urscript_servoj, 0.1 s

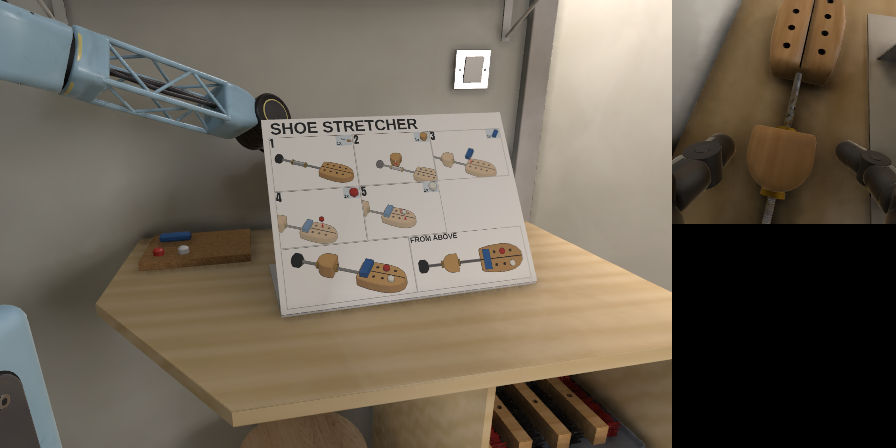R joints -30 85 -70 77 -124 -36 -51, 925 -234 41, 25 -59 -77, -93 -36 -2, 89, tips 0 -55 176, 30 120 161, 0 57 178, -30 120 161. Torso joints 628. Base. Camera 68 -206 318, 95 1 -31, 0 -100 -1
servoj([-0.5151, 1.4912, -1.2194, 1.3403, -2.1618, -0.6315, -0.8815])
rq_move(106)
set_thumb([0.000, -0.055, 0.176])
set_index([0.030, 0.120, 0.161])
set_middle([0.000, 0.057, 0.178])
set_ring([-0.030, 0.120, 0.161])
set_torso([0.628])
set_base([0.000, 0.000, 0.0000])

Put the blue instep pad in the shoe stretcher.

servoj([-0.5432, 1.4456, -1.2137, 1.3676, -2.1722, -0.6283, -0.9473])
rq_move(124)
set_thumb([0.000, -0.053, 0.176])
set_index([0.030, 0.123, 0.158])
set_middle([0.000, 0.052, 0.178])
set_ring([-0.030, 0.123, 0.158])
